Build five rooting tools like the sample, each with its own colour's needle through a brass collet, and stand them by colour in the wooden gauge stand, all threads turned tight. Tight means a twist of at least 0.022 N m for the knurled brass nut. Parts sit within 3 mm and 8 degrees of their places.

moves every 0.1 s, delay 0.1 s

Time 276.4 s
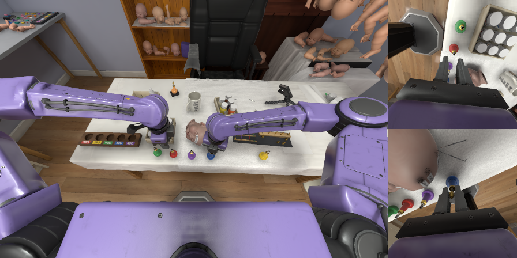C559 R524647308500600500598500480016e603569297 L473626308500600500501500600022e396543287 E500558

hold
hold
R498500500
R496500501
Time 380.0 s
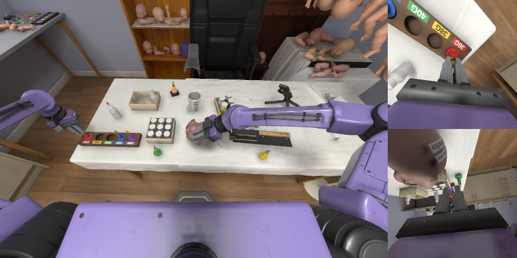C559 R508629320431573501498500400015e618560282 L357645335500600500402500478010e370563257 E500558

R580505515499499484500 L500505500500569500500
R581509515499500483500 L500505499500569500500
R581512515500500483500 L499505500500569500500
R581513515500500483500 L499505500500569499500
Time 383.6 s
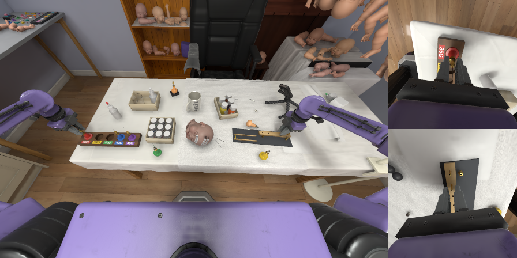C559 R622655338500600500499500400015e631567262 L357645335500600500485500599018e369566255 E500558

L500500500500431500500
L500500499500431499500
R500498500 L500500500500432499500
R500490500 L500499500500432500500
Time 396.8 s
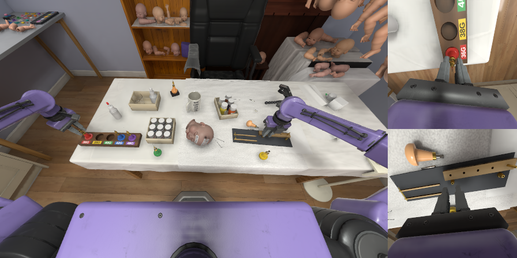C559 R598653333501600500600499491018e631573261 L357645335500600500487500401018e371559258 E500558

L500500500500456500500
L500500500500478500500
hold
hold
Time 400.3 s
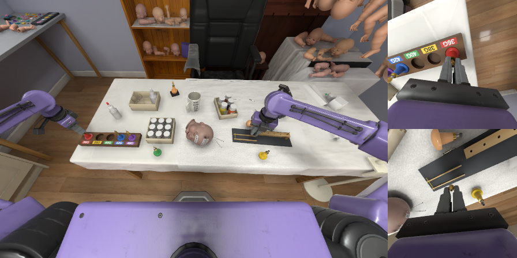C559 R570641329501600500591500458011e627569270 L357645336500600500426500567010e369566256 E500558

R422482490500527501500 L499507499500569500500
R422482490500527501500 L499507499500569500500
R422483490499528500500 L499507499499570500500
R422483490499528500500e449476543 L499507499499570500500
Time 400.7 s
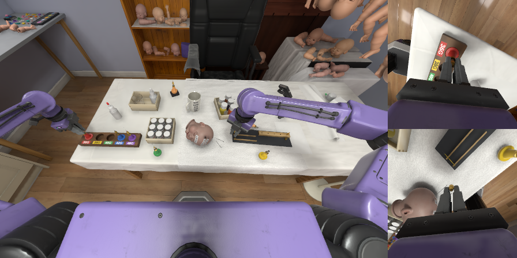C559 R546636326500600500575500433011e618564282 L357646336500600501490499599010e369567256 E500558

R422485491500528500500e445478539 L499507499499569500500
R421487491500527501500e440479534 L499507499499569499500
R421490491500527501500e434480530 L499507499499569499500
R420492490500528501500e429481524 L499507499499569499500
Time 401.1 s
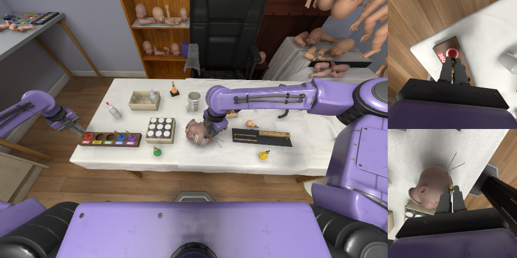C559 R519630322501600500548500412011e599555297 L357645336500600500568500573010e369568256 E500558

R419494490500528501500e426484518 L499507499500569500500
R419494490500528501500e424486511 L499507499500566500500
R419494491500528501500e424489504 L499507499500546500500
R420495491501528501500e424493497 L499507499499524499500
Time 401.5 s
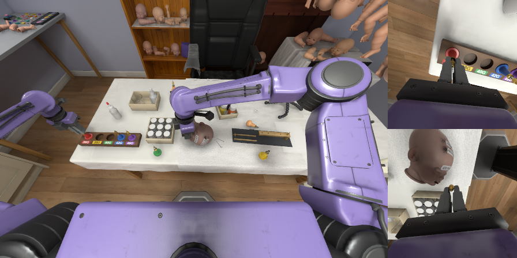C559 R487628318501600500512499401011e565548305 L357645336500600501600500495010e369569255 E500558

R421496491501528501500e425499492
R424499491501526501500 L499506499499502500510
R434504493500523502500 L500503499500500500500
R447509495500518502500 L500498500
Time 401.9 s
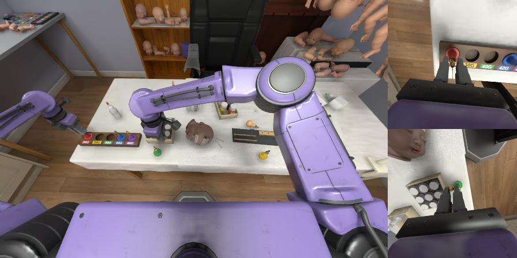C559 R461627314502600500480500402011e540548301 L357647335500600500599500488020e369569255 E500558

R467511497500512502500
R483511499 L501495500
R494508501501503501500
hold
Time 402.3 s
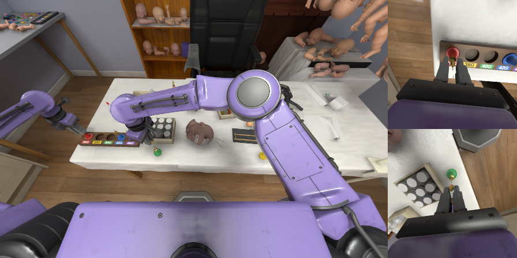C559 R452631313500600500469500405011e531551298 L357645335500600501599500489020e369569254 E500558

hold
hold
hold
hold
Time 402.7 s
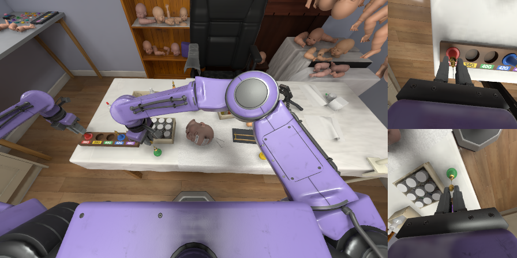C559 R452631313500600500469500405011e531551298 L357645335500600500599500489020e369569254 E500558

hold
R499502501 L501500500500477500500
R498504501 L501500500500453500500
R498508501 L501500500500436500500
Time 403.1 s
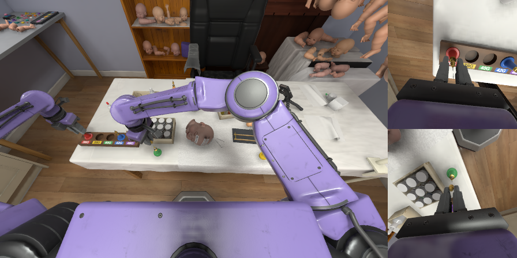C559 R452631313500600500469500405011e531551298 L357645335500600500600500503020e369569254 E500558

R499512500 L500500500500432500500
R500519500e499514504 L500500500500432500500
R500525500e500521506 L500500500500432500500
R500525500e501524507 L500500499500431500500
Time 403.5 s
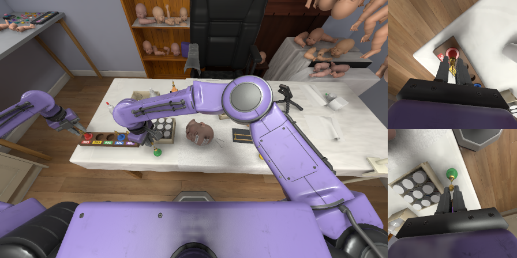C559 R452637314500600500469500405011e530553298 L357645335500600500565500576020e369568255 E500558

R500522500e500518504 L500499500500431500500
R500514500e501513503 L500500500500431500500
R500508500500500500510e500507501 L501499500500432499500
R501503500500500500506e499501500 L501500499500432499500
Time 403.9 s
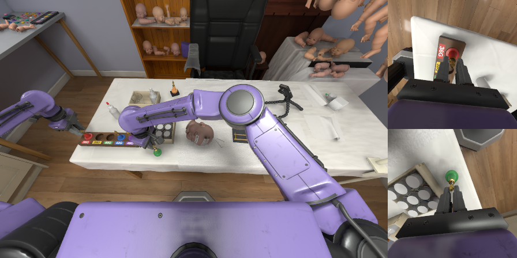C559 R451644314500600500469500405021e530561300 L357645335500600500475500597020e369567255 E500558

Re499500500 L500499500500432500500
L500500500499432500500
R500500500 L500500500499435500500
L500500500500455500500
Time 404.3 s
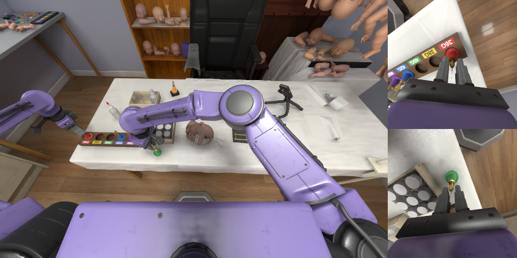C559 R452644314500600500469500405017e530561300 L357645335500600500412500547020e370565256 E500558

L500500500500477500500
hold
hold
hold
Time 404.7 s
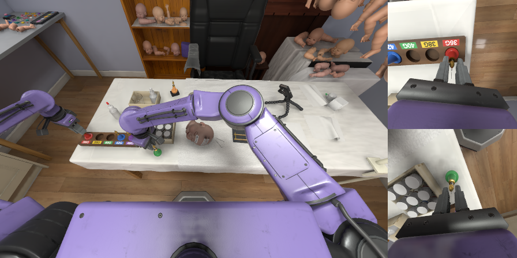C559 R452644314500600500469500405017e530561300 L357645335500600500404500528020e370565256 E500558

R503502499500477500500 L501499500500477500500e499503499
R506504498500453500500 L501499500500454500500
R508505496499437500500e514518509 L501500500500436500500
R509505497500437500500e514520509 L500500500500433500500
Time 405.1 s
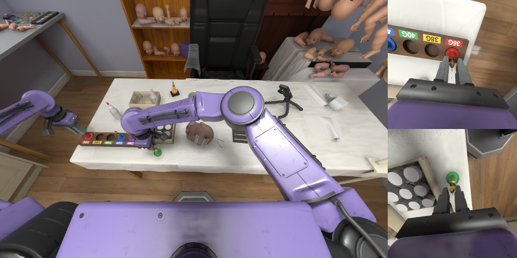C559 R453646313500600500513500401017e532565302 L357646335500600500401500484020e370565256 E500558

R507504496500456500500e511513506 L500499500500432500500
R505502496500478500500 L500499500500432500500
L500500499500431500500
L500500499500431500500
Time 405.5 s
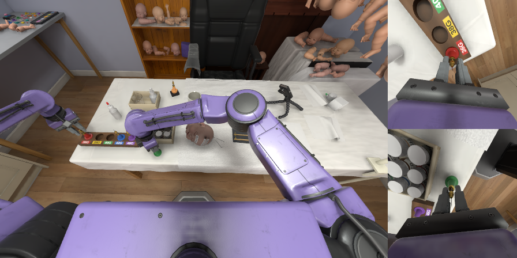C559 R455646312500600500550500413017e535568304 L357645335500600500446500416020e370563257 E500558

R499499501 L500500500500431500500
R498500503 L501499501500432500500
R498500503 L500499500500432500500e505486507
R499500502 L500499500500436500500
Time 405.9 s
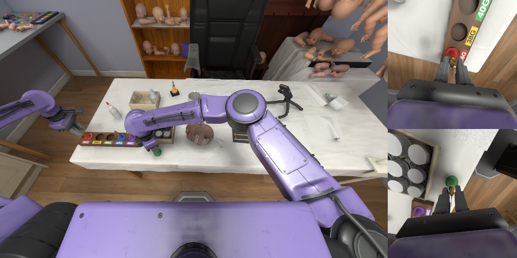C559 R454646312500600500550500413017e534568303 L357645335500600500528500404020e372558259 E500558

L500500499500455500500e503493504
L500500500500477500500
hold
hold
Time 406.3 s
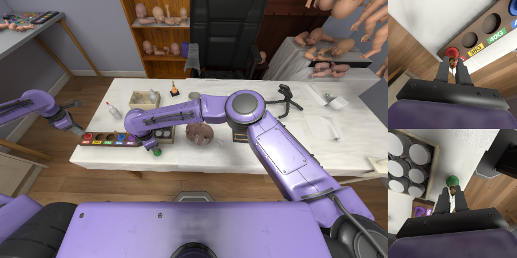C559 R454646313500600500549500413017e534568303 L357645335500600500563500423020e373555260 E500558

hold
R501501500500521500484 L501500499500477500500
R501501500500543500500e497487497 L501500499500457500500
R500502500500558500500 L500499500500460500500
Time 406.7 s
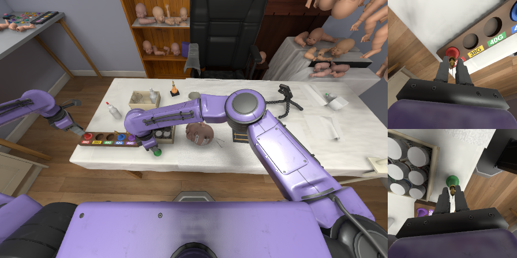C559 R454646313500600500537500407011e534567303 L357645335500600500574500433020e373555260 E500558

R500502500500561500500e493483494 L500499501500483500480
R500503500500562500500e493485494 L500501500500517500500
R500503500500562500500e496493497 L500503500500545500500
R500503500500562500500e499498499 L500504500500562500500
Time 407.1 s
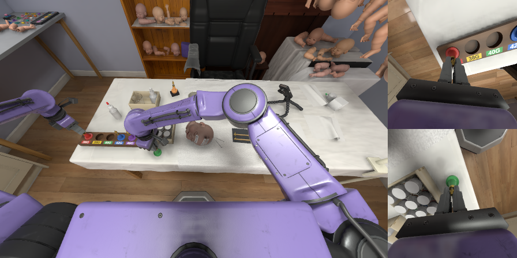C559 R454647313500600500455500411011e531560301 L357645335500600500576500435010e374554262 E500558

R500503500500562500500e499501500 L500505500500568500500
R500503500500562500500e500504501 L500506500500569500500
R500503500499562500500e499501500 L500507499499570500500
R500503500499562500500e500501500 L500507499499570500500
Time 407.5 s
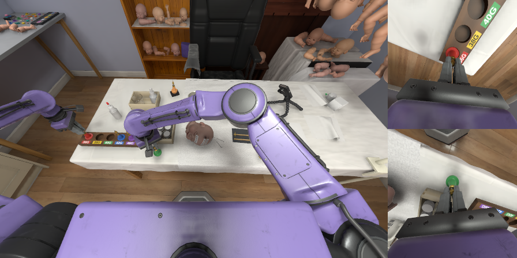C559 R454647313500600501409500458011e531560301 L357645336500600501514501401010e371558259 E500558

R500503500499563500500e500503501 L499507499499570500500
R499503500500563500500e498499499 L499507499499569500500
R499503500500562500500 L499507498499569500500
R499503500500562500500e494493496 L499506498499570500500
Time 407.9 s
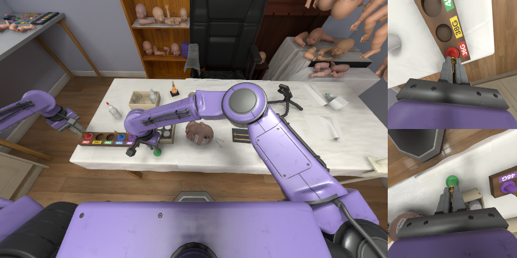C559 R454647313500600500406500534011e531560301 L357645336500600501435500424010e370562258 E500558

R499503500500558500500e497495497 L499506499499570500500
R499503500499541500500 L499506499499570500500
L499506500500569500500
L499506499500569500500
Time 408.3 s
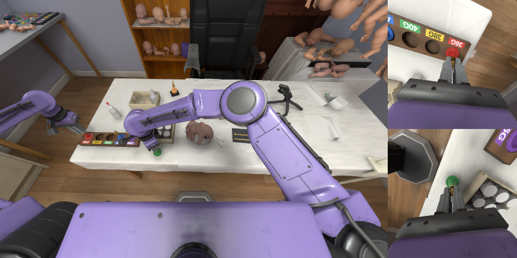C559 R454647313500600500445500584011e529557300 L357646336500600501400500509010e369565257 E500558

R499503500500501500510 L499506499500569500500
R499503500500500500508 L499506499499570500500
R499502500 L499506499499570500500
R499492501 L499506499499570500500
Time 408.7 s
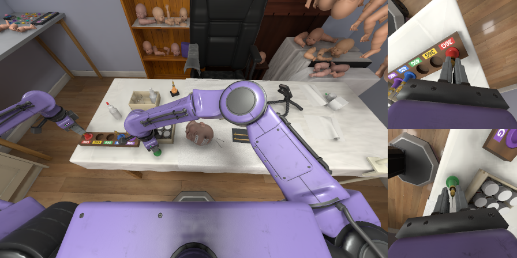C559 R454647313500600500446500584019e529557300 L357646336500600500433500574010e369566256 E500558

R500481501500499500500 L499506499500569500500
R503466501500497500500e511482500 L499506499500569500500e498507498
R510456500500494500508e518475501 L499506499500569500500
R525458500499486499500e534476506 L499505499500570500500
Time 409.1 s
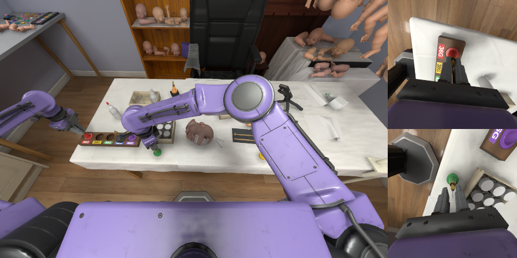C559 R456637313499600500444499583027e533551300 L357646336500600500521500598010e369568256 E500558

R542468500500477499500e547478509 L499505499500570500500
R560483499500468499500e562487513 L500505500500570500500
R572494499500461500500e573494513 L500505500500569500500
R578501498499458499500e579503510 L500505500500569500500
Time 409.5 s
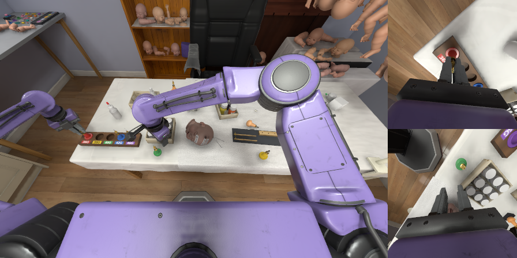C559 R471628312500600501423499564027e546545302 L357646336500600500582500557010e369568256 E500558

R580504498499457499500e581509504 L499505499500566500500
R580504498499457499500e582514496 L499505499500547500500
R580504498499456499500e581518488
R580504498500456499500e580521479
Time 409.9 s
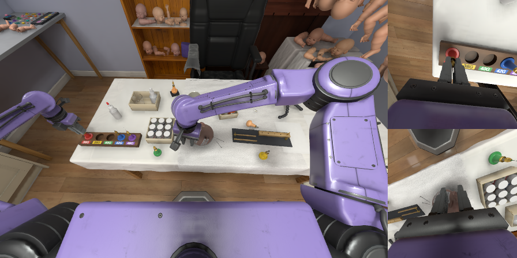C559 R502629311499600500400499510027e583549303 L357646336500600501600500490010e369569255 E500558

R580505497500456498500e579522470 L500504499499502500510
R580504497500457498500e577524460 L500501499
R581504497500457498500e573526450 L500497500
R581504497499457499500e567526441 L500494500
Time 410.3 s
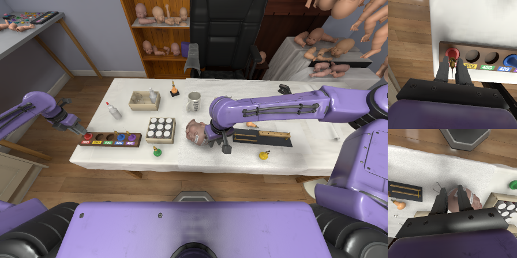C559 R527630310499600501407499464027e605555293 L357647335500600500599500489020e369569255 E500558

R582504496500456499500e560527432 L501496499
R581504496499456499500e551528427
R581504497500456498500e540526424
R581505497500457498500
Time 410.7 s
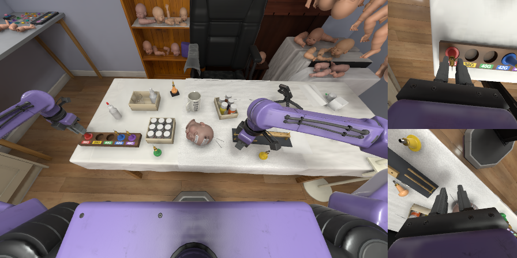C559 R559631309499600500444500417027e630568263 L357645335500600500599500488020e369569255 E500558

R579506497500458498500
R571510497499462499500
R559515497499468499500
R540519498500478499500
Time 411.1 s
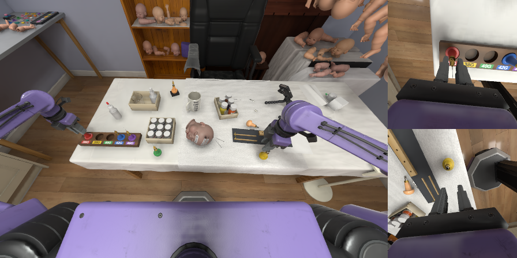C559 R585634308499600500488500401027e635575241 L357645335500600500599500488020e369569255 E500558

R523518499500487499500
R510512499
hold
R501502500500500499500
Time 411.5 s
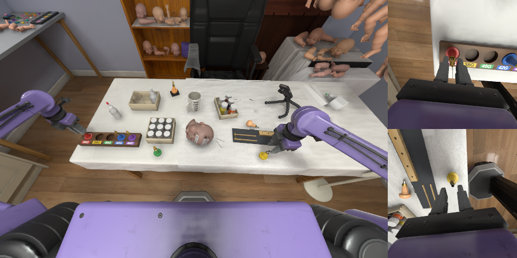C559 R591639307499600500499500400027e635576236 L357645335500600500599500488020e369569255 E500558

hold
hold
hold
R500508499 L500490500
R500516499 L500478500
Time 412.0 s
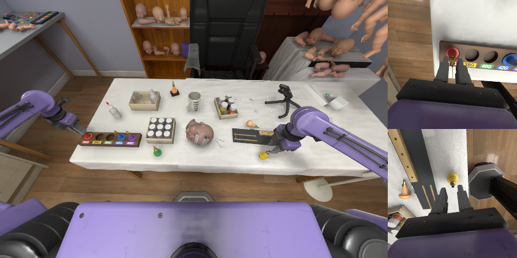C559 R591639307500600500499500400027e635576237 L357645335500600500599500488020e369569255 E500558

R500524499 L504461499500498500500
R500524499 L511452498500495500500
R500517499 L528457494500487500500
R500509499 L545470490500478500500
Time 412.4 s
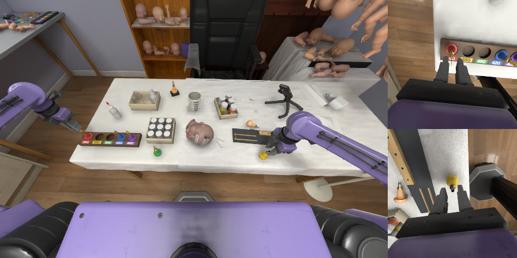C559 R591646307500600500499500400027e635576238 L359634335500600500600500491020e368569252 E500558

L562487485500469500500
R500500500500500500474 L571497483499464500500
L577502482499462500500
L579503482499461499500
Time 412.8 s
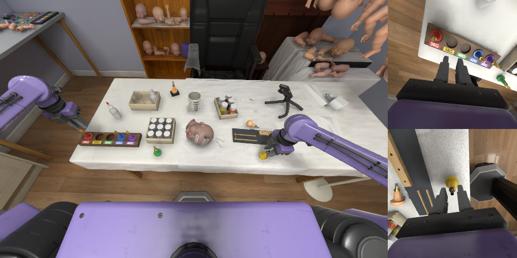C559 R591648307500600500499500400008e635576238 L381627330500600501596500529020e367572246 E500558

L579503482500461499500
R499499500 L579503482500461499500
R497493500 L579504481500461499500
R491487500 L579504481499461499500
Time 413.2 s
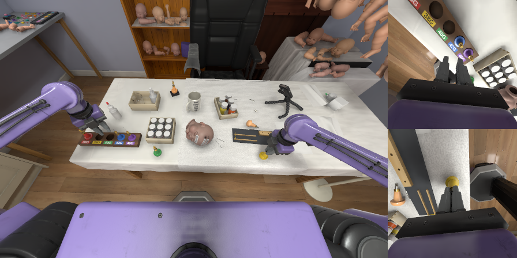C559 R591648307500600500499500400007e635576238 L405627324499600501576500565020e368570249 E500558

R474483501 L579504481499461499500e514468538
R456484501 L578504482499462499500
R438489501 L575506482500463499500
R427494500e486484565 L569507484500466498500
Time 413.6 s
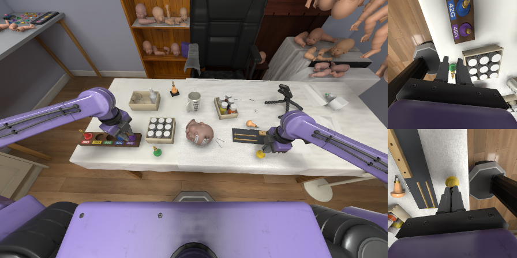C559 R580642308501600500499500400007e634573249 L436628317499600500532500595020e375554266 E500558

R422498500e476485574 L553509487500474498500
R420499500e466487577 L535509491500483498500
R419499500e457486576 L517507495500491499500
R419499500e448487572
